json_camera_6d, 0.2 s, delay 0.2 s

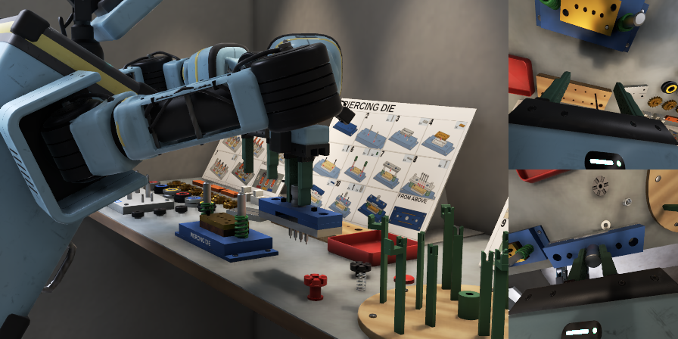R 74 45 1290, 1 99 15, 51 13 -85, 24. L 12 1 1604, 0 99 16, -53 -13 84, 80. Base. Camera 384, 0 -99 -15
{"right": {"position": [0.074, 0.045, 1.290], "rotation": [0.862, -0.085, 0.499, 0.506, 0.129, -0.853], "gripper": 0.024}, "left": {"position": [0.012, 0.001, 1.604], "rotation": [-0.848, 0.087, -0.523, -0.530, -0.130, 0.838], "gripper": 0.080}, "base": [0.000, 0.000, 0.000]}

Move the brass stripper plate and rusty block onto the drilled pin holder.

{"right": {"position": [0.073, 0.038, 1.289], "rotation": [0.862, -0.087, 0.499, 0.506, 0.128, -0.853], "gripper": 0.000}, "left": {"position": [-0.022, 0.009, 1.568], "rotation": [-0.987, -0.024, 0.162, 0.164, -0.153, 0.975], "gripper": 0.080}, "base": [0.000, 0.000, 0.000]}
